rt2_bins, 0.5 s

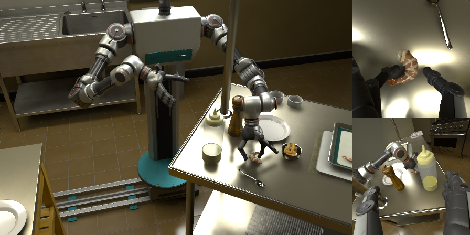R 568 -54 275, 52 78 -36, 76 -61 -23, 126, tips 0 -75 145, 23 74 147, 0 74 147, -23 74 147. L 772 232 19, 33 1 -94, -4 -100 -2, 45, tips 0 33 145, 23 -103 129, 0 -30 147, -23 -103 129. Base. Camera 1776 -356 1058, -78 19 -60, 24 97 0

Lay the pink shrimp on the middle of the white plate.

0 128 128 128 128 128 128 0 128 128 128 128 128 128 128 128 128 128 128 128 128 128 128 128 128 128 191 128 122 128 128 128 128 128 135 128 128 128 128 128 128 128
